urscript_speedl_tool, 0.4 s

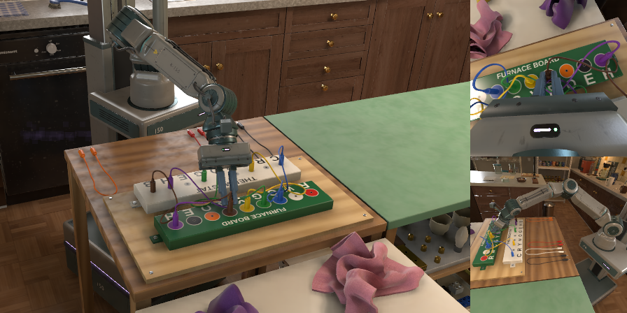R 23 707 1072, 16 75 -64, -97 0 -24, 11. Base. Camera 770, 2 49 87, 100 -5 0

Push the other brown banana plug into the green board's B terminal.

speedl(in_tool([0.012, -0.002, -0.015, 0.01, 0.01, 0.00]), a=5)
rq_move(255)
set_base([0.000, 0.000, 0.000])
